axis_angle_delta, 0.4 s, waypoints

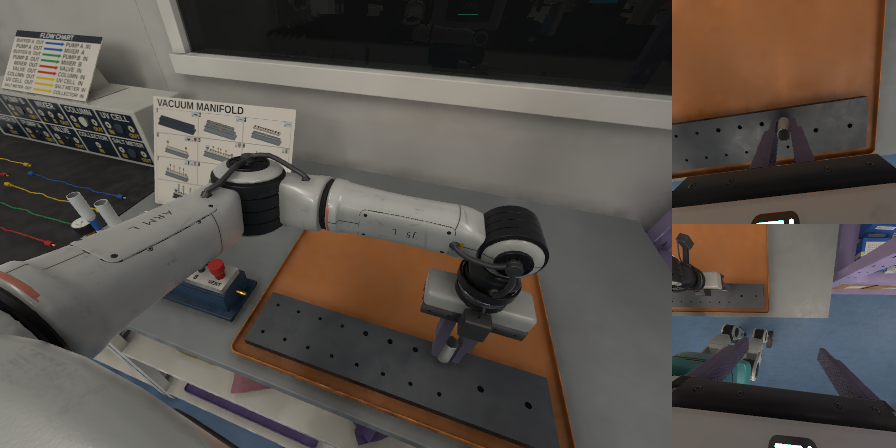R 307 -316 405, 0 0 -100, 0 -100 0, 128. L 420 -31 54, 0 0 -100, 13 -99 0, 21. Base. Head 27 42. Camera 145 38 531, 66 34 -67, 45 -89 0

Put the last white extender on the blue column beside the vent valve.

left position: -0.1 0.8 2.9; rotation: -0.48 -0.88 -0.05 0.1; gripper: 0.0
base: 0.0 0.0 0.0
head: 0.1 0.0
